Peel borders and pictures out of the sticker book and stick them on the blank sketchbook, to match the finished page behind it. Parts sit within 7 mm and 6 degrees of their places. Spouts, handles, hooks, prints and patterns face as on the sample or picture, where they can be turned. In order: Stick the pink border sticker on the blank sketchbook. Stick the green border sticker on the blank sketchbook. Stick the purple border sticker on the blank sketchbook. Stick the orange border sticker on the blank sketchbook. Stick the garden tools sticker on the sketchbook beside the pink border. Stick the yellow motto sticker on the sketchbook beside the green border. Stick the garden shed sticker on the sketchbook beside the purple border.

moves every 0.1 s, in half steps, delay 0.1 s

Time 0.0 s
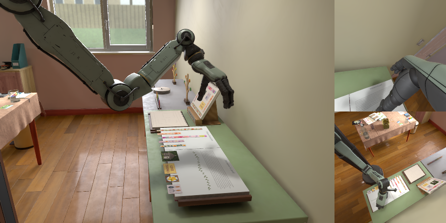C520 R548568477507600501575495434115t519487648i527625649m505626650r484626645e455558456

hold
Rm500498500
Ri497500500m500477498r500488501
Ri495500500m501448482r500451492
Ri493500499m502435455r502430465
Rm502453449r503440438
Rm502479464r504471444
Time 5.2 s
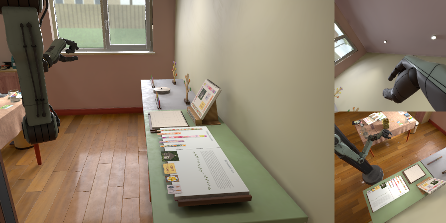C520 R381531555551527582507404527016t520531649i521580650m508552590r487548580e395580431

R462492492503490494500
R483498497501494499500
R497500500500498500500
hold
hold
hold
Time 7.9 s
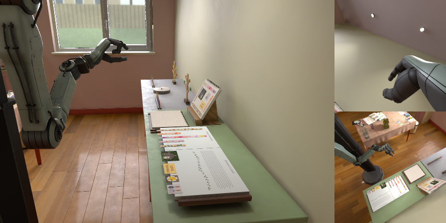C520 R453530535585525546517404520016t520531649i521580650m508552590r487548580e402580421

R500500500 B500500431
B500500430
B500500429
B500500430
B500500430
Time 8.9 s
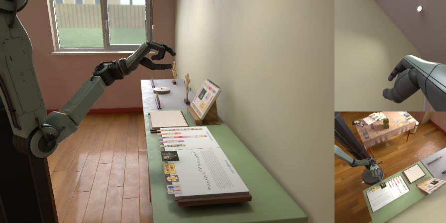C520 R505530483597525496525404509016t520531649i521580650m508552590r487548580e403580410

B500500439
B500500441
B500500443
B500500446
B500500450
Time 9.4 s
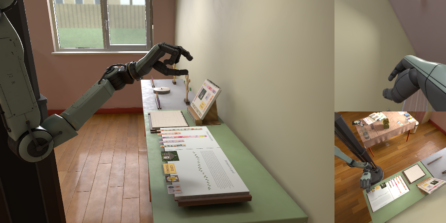C520 R518530450593525472527404502016t520531649i521580650m508552590r487548580e401580405

B500500453
B500500457
B500500461
R499500501 B500500465
B500500468
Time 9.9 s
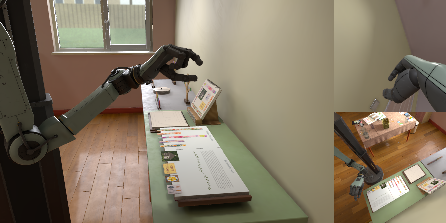C520 R522530430588525459527404498016t520531649i521580650m508552590r487548580e400580402

B500500473
R501500501 B500500478
B500500482
B500500486
R499500501 B500500491
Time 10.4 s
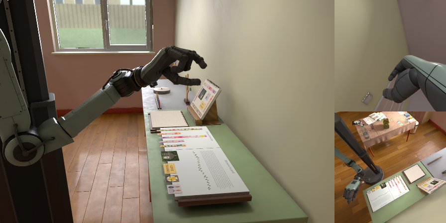C520 R523530417583525450526404496016t520531649i521580650m508552590r487548580e398580401

hold
B497500500
B491500501
B484500500
B477500500
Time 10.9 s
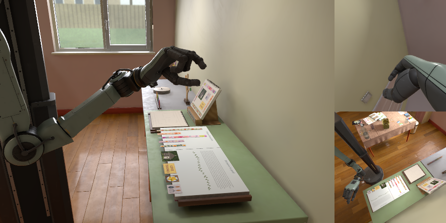C520 R522530418583525450527404495016t520531649i521580650m508552590r487548580e398580402

B469500500
B463500500
B457500500
B452500500
B448500499
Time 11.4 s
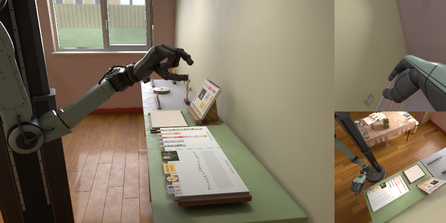C520 R512530439583525450526404495016t520531649i521580650m508552590r487548580e388580423

B444500499
B441500499
B439500500
B437500500
B437500499
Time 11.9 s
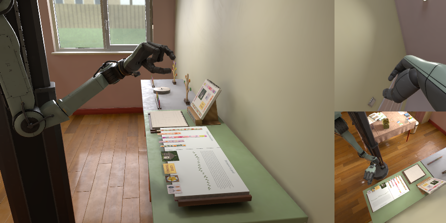C520 R499530469583525450526404495016t520531649i521580650m508552590r487548580e375580453

B438500499
B439500499
B441500500
B444500500
B448500500
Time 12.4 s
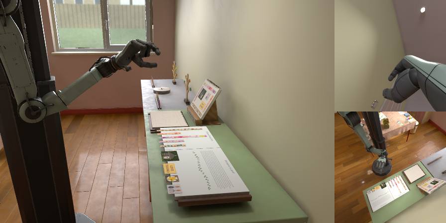C520 R487530496583525450526404495016t520531649i521580650m508552590r487548580e364580478

B452500499
B458500499
B464500500
B470500500
B477500500
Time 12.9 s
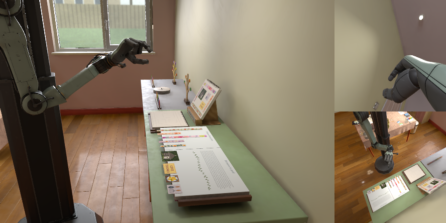C520 R476530519583525449526404495016t520531649i521580650m508552590r487548580e352580504

B484500500
B491500500
hold
hold
hold
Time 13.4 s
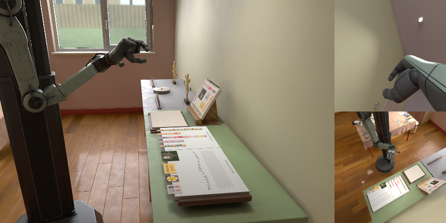C520 R475530523582525449526404495016t520531649i521580650m508552590r487548580e351580508

hold
hold
hold
R500504500
R501510499e500510500
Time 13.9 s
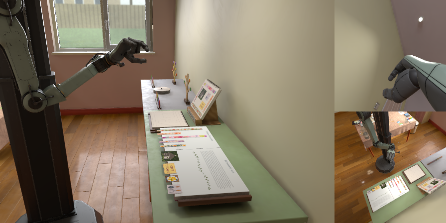C520 R475530523583525449526404495016t520531649i521580650m508552590r487548580e350580508

R500516500e500518500
R500520500e501524501
R500526500e500530500
R500536500e500536500
R500542500e499540499
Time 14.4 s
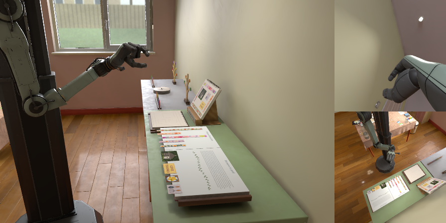C520 R475537523583525449526404495016t520531649i521580650m508552590r487548580e351587508

R500546500e497540497
R500548500e496540498
R500544500e499540499
R500542500e500540500
R500540500e500540500
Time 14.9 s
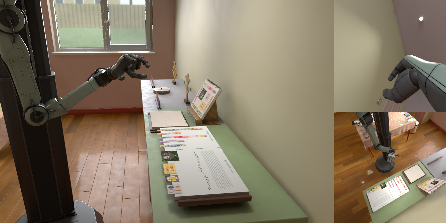C520 R475550523583525449526404495016t520531649i521580650m508552590r487548580e350598508

R500540500e500540500
R500540500e500540500
R500538500e500540500
R500538500e500540500
R500538500e500540500
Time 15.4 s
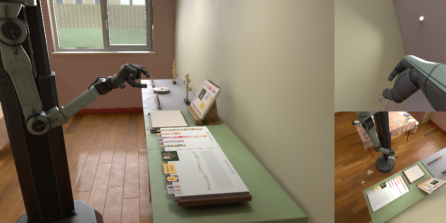C520 R475561523583525449526404495016t520531649i521580650m508552590r487548580e350609508

R500538500e500540500
R499540499e500540500
R499540499e500540500
R500540500e500540500
R500538500e501540501
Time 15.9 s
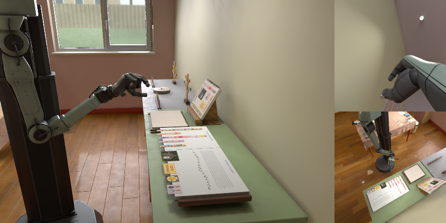C520 R475571523583525449526404495016t520531649i521580650m508552590r487548580e350618507

R500538500e501540501
R500542500e500540500
R500542500e500540500
R500540500e500540500
R500538500e501540501
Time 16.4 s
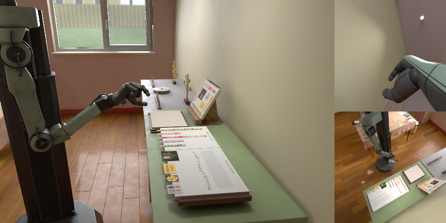C520 R475582523583525449526404495016t520531649i521580650m508552590r487548580e350629507

R500540500e500540500
R500540500e500540500
R500538500e500540500
R500538500e500540500
R500538500e500540500
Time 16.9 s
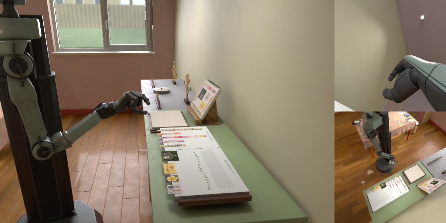C520 R475593523583525449526404495016t520531649i521580650m508552590r487548580e350640507

R500540500e500540500
R500540500e500540500
R500540500e500540500
R500538500e500540500
R500540500e500540500
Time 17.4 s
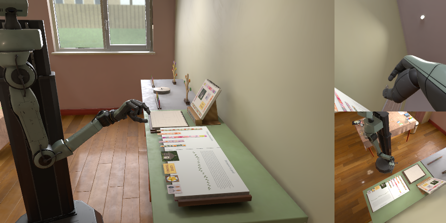C520 R475604523583525449526404495016t520531649i521580650m508552590r487548580e350651508

R500540500e500540500
R500540500e500540500
R500540500e500540500
R500538500e500540500
R499538499e500540500
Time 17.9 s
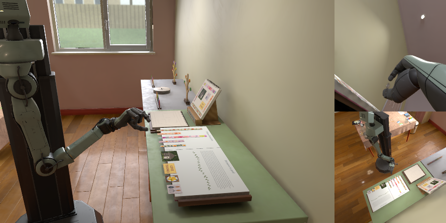C520 R475615523583525449526404495016t520531649i521580650m508552590r487548580e350662508

R499534499e501540501
R500528500e504540502
R500522500e504532502
R500516500e501518501
Re500506500
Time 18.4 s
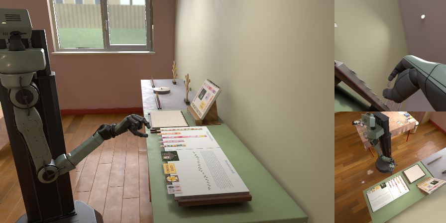C520 R475623523583525449526404495016t520531649i521580650m508552590r487548580e351673508

hold
hold
R516514499
R533526497
R538528497
R534526498
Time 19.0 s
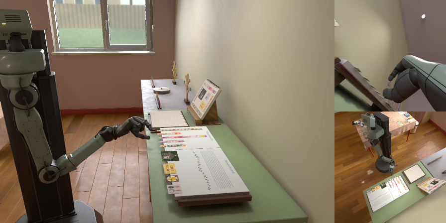C520 R479627522582525449526404495016t520531649i521580650m508552590r487548580e353673509

R520516498
hold
hold
hold
R508502500t500505500i500499501
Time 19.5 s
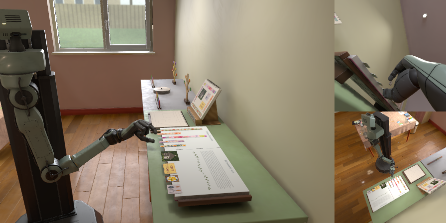C520 R483630522583525449526404495016t520531649i521580650m508552590r487548580e354673509

R518504502t500507500i500497501
R523504503i500496500
R525504504t499506500i500494500
R524504502t499505500i500494500
R518504502t500505500i501495500
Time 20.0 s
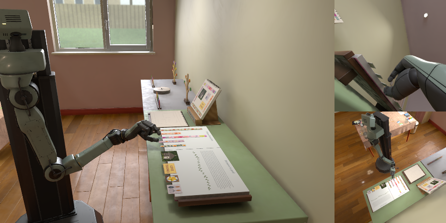C520 R489631523582525449526404495004t519540649i521574651m508552590r487548580e359672512

R510502502t500506500i501494500
Rt500506500i501494500
R500500500t500506500i500494500
Rt500506500i501494500
Rt500503499i500497499
